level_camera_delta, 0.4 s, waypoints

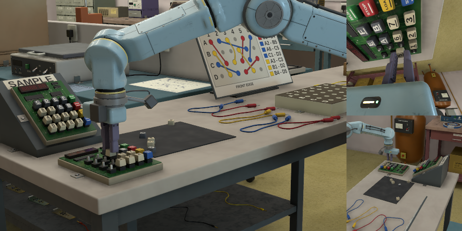R -134 333 1166, 0 100 -1, 68 -1 -74, 14. Camera 1259, 0 23 97, 100 2 0

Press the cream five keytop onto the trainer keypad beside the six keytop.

R502504501500501500486
